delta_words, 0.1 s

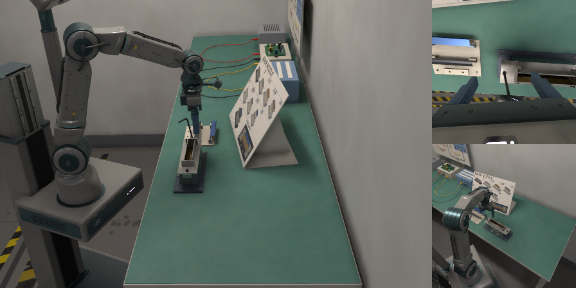R -109 771 1522, -1 100 1, 11 1 -99, 100. Base. Camera 909, -2 49 87, 100 5 0

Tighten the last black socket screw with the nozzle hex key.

R left 2 away 6 ccw 30 B500500500
